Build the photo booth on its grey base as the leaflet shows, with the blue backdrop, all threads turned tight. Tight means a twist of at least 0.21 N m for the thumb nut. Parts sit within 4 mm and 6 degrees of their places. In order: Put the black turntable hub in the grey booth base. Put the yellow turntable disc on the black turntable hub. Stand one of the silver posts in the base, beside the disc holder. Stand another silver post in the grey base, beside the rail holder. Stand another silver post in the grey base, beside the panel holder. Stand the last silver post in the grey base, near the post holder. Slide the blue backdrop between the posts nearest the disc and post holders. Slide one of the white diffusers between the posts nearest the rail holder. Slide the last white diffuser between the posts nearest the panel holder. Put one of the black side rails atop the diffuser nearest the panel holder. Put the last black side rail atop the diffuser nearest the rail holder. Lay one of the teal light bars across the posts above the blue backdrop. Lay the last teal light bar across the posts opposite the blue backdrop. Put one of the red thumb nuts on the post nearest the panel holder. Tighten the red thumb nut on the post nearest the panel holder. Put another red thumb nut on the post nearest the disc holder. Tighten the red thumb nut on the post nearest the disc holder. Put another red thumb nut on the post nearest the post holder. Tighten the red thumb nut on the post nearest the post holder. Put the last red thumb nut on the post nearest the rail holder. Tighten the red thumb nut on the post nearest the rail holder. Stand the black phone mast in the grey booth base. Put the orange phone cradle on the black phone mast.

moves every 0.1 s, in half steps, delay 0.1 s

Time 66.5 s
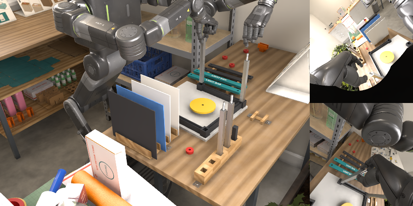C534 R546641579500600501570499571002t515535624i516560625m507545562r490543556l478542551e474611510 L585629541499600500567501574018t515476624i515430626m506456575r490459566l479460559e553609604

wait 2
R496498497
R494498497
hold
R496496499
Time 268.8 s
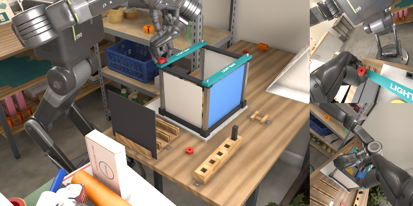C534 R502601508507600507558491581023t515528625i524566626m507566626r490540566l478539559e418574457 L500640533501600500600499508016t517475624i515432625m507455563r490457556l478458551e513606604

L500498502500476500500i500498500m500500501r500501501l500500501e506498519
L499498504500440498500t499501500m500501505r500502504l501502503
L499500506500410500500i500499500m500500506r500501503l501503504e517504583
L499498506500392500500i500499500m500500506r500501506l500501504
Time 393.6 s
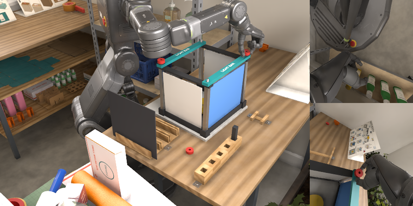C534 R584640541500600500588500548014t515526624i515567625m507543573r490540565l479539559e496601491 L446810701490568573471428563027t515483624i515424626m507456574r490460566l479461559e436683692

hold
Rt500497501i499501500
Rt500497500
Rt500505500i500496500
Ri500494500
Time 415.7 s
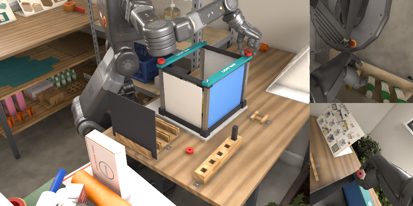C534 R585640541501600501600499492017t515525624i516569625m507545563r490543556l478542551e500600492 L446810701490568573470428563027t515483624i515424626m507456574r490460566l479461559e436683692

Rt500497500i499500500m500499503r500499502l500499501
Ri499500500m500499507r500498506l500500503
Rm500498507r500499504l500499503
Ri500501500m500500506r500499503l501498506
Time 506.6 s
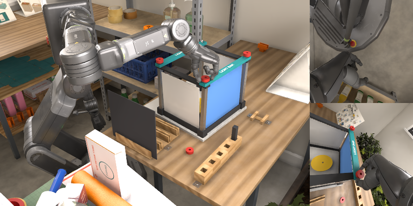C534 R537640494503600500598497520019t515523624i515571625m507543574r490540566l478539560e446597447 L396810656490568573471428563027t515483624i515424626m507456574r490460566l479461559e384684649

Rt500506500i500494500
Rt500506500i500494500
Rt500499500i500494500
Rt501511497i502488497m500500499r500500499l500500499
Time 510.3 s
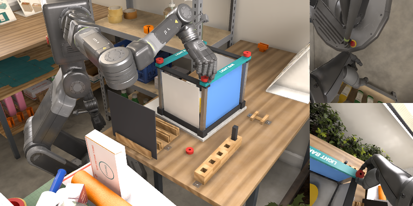C534 R537640494502600498564497423012t516527624i516564625m507545563r490543556l478541551e470607456 L396810656490568573471428563027t515483624i515424626m507456574r490460566l479461559e385683648

Ri501501500
Rt500499500i500501500
Rt500499500i500501500
Rt500495500i500504500m500500501r500500501l500500501
Ri499507499m500499505r500498504
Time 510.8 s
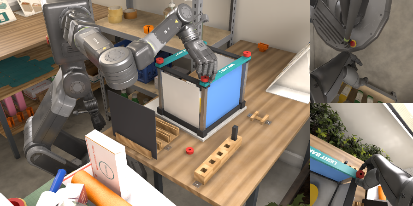C534 R537640494502600498564497423017t515524625i516567626m507545563r490543556l478541551e470607456 L396810656490568573471428563027t515483624i515424626m507456574r490460566l479461559e385683648

Rt500497500i499505500m500498507r500499503l501498505
R500500502t500500499i499502500m500498508r500498506l500499503
Rt500501500m499500506r500499505l501498504
Rr500500504l501498503
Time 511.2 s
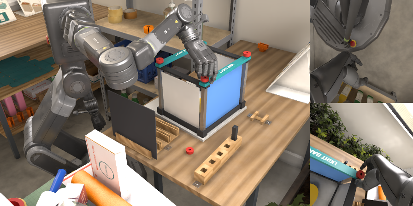C534 R537640494502600498564497423022t515521624i515572626m507543571r490541561l478540555e470607456 L396810656490568573471428563027t515483624i515424626m507456574r490460566l479461559e385683648

Rr500500502l501499503
Rm500500501r500500502
Rm500500501
Rm500500501l500500501
R502498502500496500500r500500501
R501498504502488502500
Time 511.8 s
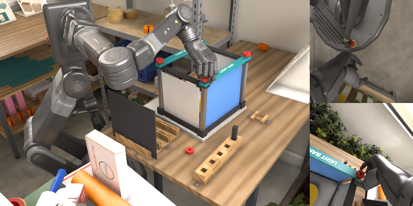C534 R537640494502600498564497423021t515521625i515572626m506543574r490540565l479539559e470607456 L396810656490568573471428563027t515483624i515424626m507456574r490460566l479461559e385683648

R501498504502470502500
R500498502500446500500
R500498502500428500500
R500498502500422500500
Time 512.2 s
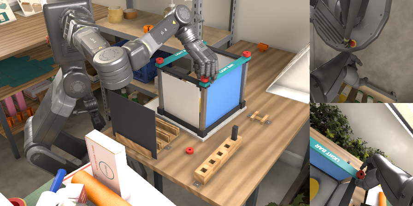C534 R537640495501600499578498437021t515521625i515572626m506543574r490540566l479538559e465605453 L396810656490568573471428563027t515483624i515424626m507456574r490460566l479461559e385683648

R502498502500420500500
R502498502500420498500
R502498502502424498500t500503500i500497500
R502498502502434498500t501507499i501493499m500500499r500500499l500501499
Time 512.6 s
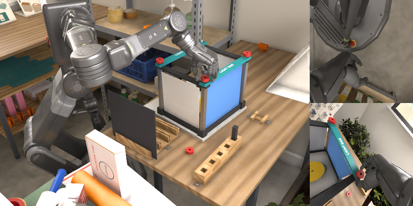C534 R537640494502600499599498486021t515521625i515572626m506543574r490540566l479538559e451599448 L395810656490568573471428563027t515483624i515424626m507456574r490460566l479461559e385683648

R502498502502452498500t500502500i500497500m500500501r499500500l500501500
R502498502500474500500t500499500i500501500m500500501
R504498503500492500500r500500501
hold
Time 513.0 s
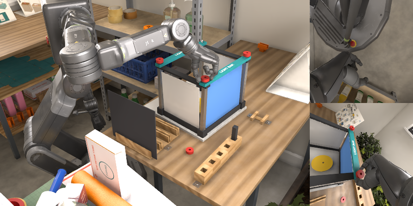C534 R537640494502600501598498520017t515524624i515569625m506543574r490540566l478539559e446597447 L396810656490568573471428563027t515483624i515424626m507456574r490460566l479461559e385683648

R502498502
Rt500503500i500498500
Rt500506500i500495500
hold
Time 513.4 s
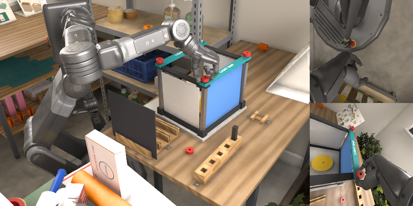C534 R537640494502600501598498520018t515523624i516570625m506543574r490540566l478539559e446597447 L396810656490568573471428563027t515483624i515424626m507456574r490460566l479461559e385683648

Rt499500500i500495500
Rt500506499i500494499r500500499
Rt502521494i503481494m500500497r500500497l500500498
Rt504534487i505471487
Rt504538484i505467484m500500497r500500497l501500497
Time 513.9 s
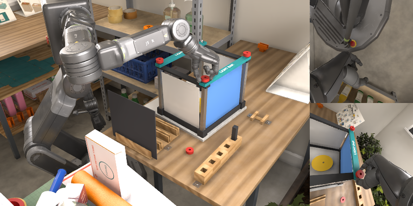C534 R537640494502600501598498520014t515526625i516565625m506543574r490540565l478539559e446597447 L396810656490568573471428563027t515483624i515424626m507456574r490460566l479461559e385683648

Rt503530489i504474489m500500497r500500497
Rt502522493i503482494m500500497r500500497l501501498
Rt501517495i502486496m500500497r500500497l501501498
Ri503485495m500500497r500500497l500500498
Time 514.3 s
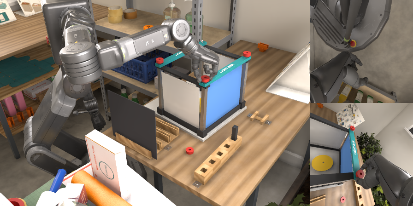C534 R537640494502600501598498520012t515527624i515565625m506543569r490540561l479540556e446597447 L396810656490568573471428563027t515483624i515424626m507456574r490460566l479461559e385683648

Rt501518495i503484495m500500497l500500498
Rt501519494i503483494m500500497r500501497l500500498
R501498504500506500500t501520494i503482494m500500497l500501498
R501498504500518500500t501521494
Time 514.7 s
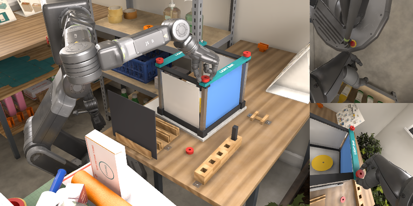C534 R537640494502600501598498520012t515527624i516565625m506544566r490540558l479540553e446597447 L396810656490568573471428563027t515483624i515424626m507456574r490460566l479461559e385683648

R501498504500528500500t501521493i502481493m500501498r499501499l500501499
R501498504500534500500t502522493i502480493
R502498502500536500500m500501499r500501499
R502498502500536500500r500502499
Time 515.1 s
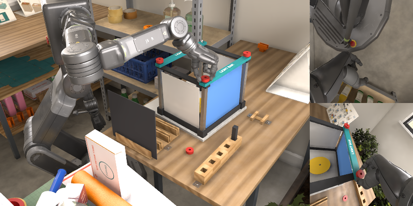C534 R537640494502600501600498504013t515527624i515565625m506544563r490542557l478541551e448597447 L396810656490568573471428563027t515483624i515424626m507456574r490460566l479461559e385683648

R502498502500534500500
R501498504498534502500
R501498504498534502500
R501498504500536500500t503523492i504478492
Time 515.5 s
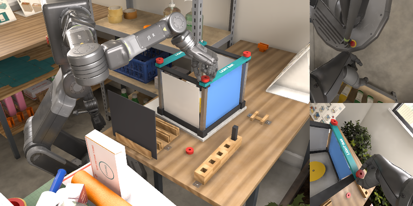C534 R537640494502600500598498480013t515527624i515565625m506545563r490543556l478542551e452599448 L396810656490568573471428563027t515483624i515424626m507456574r490460566l479461559e385683648

R502498502500536500500
R502498502500534500500t503527490i504475490
R501498504498534502500t503530488i504472488
R501498504498534502500t503530489
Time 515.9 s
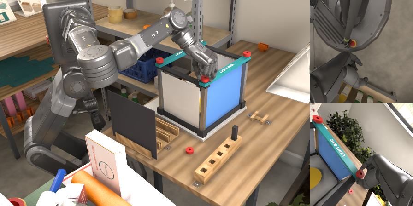C534 R537640494502600500590498457013t515527624i515565625m506545563r490543556l478542551e457602450 L396810656490568573471428563027t515483624i515424626m507456574r490460566l479461559e385683648

R503498504500536500500t503532487i504469486
R503498504500536500500t506534485i498467484
R502498502500534502500t510534485
R500498502500534502500t512528490i500473489
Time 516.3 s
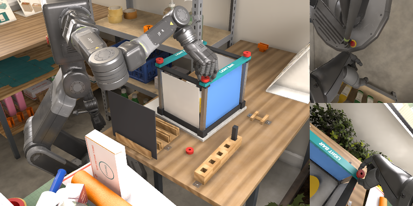C534 R537640495502600499577498437010t509529623i520564625m506545563r490543556l478542551e464605453 L396810656490568573471428563027t515483624i515424626m507456574r490460566l479461559e385683648

R500498502500528500500t512521494i500481493m500501499r500500499l500501499e528502516
R501498504498516500500t511516496i497485495
hold
Ri499485495
